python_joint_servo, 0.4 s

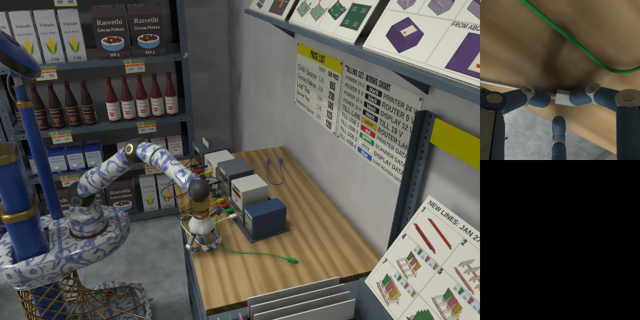R joints 26 48 -45 69 33 77 28, 424 -423 860, -1 3 -100, -11 -99 -3, 31, tips 0 -22 132, 22 9 131, -22 11 132. Torso joints 396. Base. Camera 88 -1472 1790, 38 80 -46, 90 -43 -2
arm.servo_j([0.446, 0.835, -0.785, 1.207, 0.578, 1.343, 0.486])
arm.gripper.move(0.031)
arm.move_thumb(0.000, -0.022, 0.132)
arm.move_index(0.022, 0.009, 0.131)
arm.move_middle(-0.022, 0.011, 0.132)
torso.move(0.396)
base.move(0.000, 0.000, 0.000)

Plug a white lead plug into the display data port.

arm.servo_j([0.427, 0.813, -0.793, 1.257, 0.570, 1.304, 0.475])
arm.gripper.move(0.029)
arm.move_thumb(0.000, -0.023, 0.133)
arm.move_index(0.019, 0.013, 0.134)
arm.move_middle(-0.021, 0.011, 0.133)
